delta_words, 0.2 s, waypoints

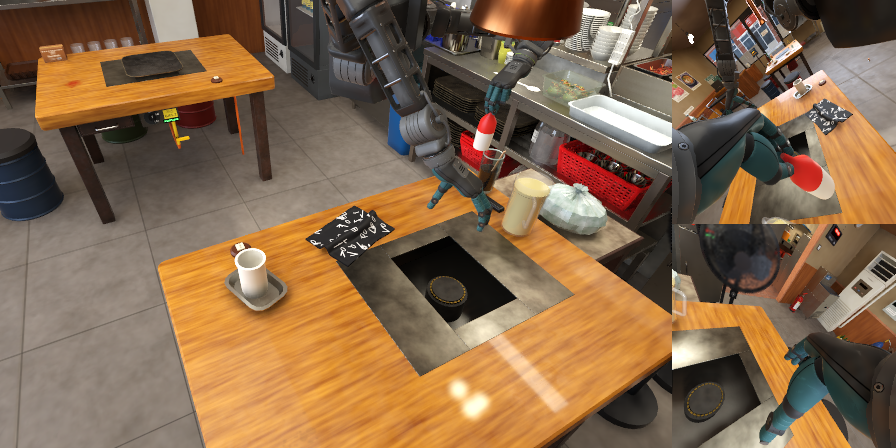R 282 575 717, 0 100 0, 89 0 -47, 96, tips 15 -12 123, 21 106 124, 4 106 125, -13 107 122. L 472 517 1131, -6 100 -8, 74 10 67, 8, tips 15 -35 124, 25 -60 126, 6 -56 125, -10 -43 56. Base. Camera 889, 1 65 76, 100 -2 0

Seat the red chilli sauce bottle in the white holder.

R right 0 tipaway 0 L left 9 near 6 tipnear 1 close 8t504479492i497516494m499509495r500501500
